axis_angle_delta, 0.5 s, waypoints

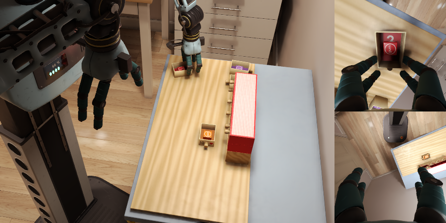R 336 -92 1312, 0 0 -100, 0 100 0, 112, tips 19 -66 131, 19 66 131, -19 66 131, -19 -66 131. L 172 538 845, 3 3 -100, -70 72 0, 47, tips 18 31 131, 19 -32 131, -19 -30 131, -19 30 131. Base. Camera 718 -492 1873, -36 56 -74, 85 53 -1

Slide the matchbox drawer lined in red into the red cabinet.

right position: 0.0 0.0 0.0; rotation: 0.99 0.13 0.03 0.1
left position: 0.0 0.0 2.3; gripper: 3.0; thumb: 0.0 -0.8 -0.1; index: 0.0 1.1 -0.2; middle: 0.0 0.8 -0.2; ring: 0.0 -0.8 -0.2
base: 0.0 0.0 0.0
